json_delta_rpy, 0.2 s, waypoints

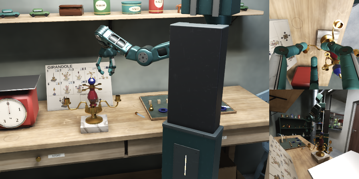R 68 590 293, -1 6 -100, -97 -23 0, 39, tips 0 -28 153, 24 14 152, -24 14 152. Base. Camera -1200 -399 761, 79 51 -34, 53 -85 -1

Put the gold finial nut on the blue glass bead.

{"arm": {"position": {"x": 46.7, "y": -17.8, "z": -30.0}, "rotation": {"roll": 1.0, "pitch": 0.0, "yaw": -9.2}, "thumb": {"thumb_x": 0.0, "thumb_y": -0.1, "thumb_z": 0.3}, "index": {"index_x": 0.3, "index_y": 0.8, "index_z": 0.2}, "middle": {"middle_x": -0.9, "middle_y": -0.1, "middle_z": 0.2}}}
